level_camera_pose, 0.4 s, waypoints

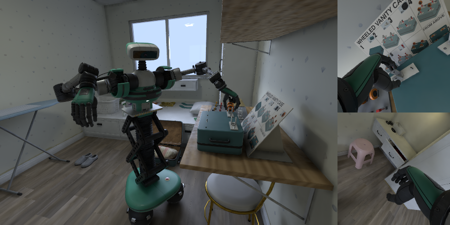R -320 220 616, 1 100 0, 9 0 -100, 42, tips 15 18 125, 21 75 125, 4 76 125, -12 76 122, -28 78 109. L 387 304 1002, 1 100 0, -96 1 27, 36, tips 15 -21 125, 24 -72 125, 6 -72 126, -10 -41 63, -22 -40 57. Base. Camera 1336, -1 30 95, 100 4 0
R420555404501600500509500400042t500500500i500500500m500500500r500500500l500500500 L597576501501600500404501527036t500500500i500500500m500500500r500500500l500500500 B500500500

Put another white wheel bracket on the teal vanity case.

Rt500500499 L610570505501600500404501528035m500501500r500500502l501500502
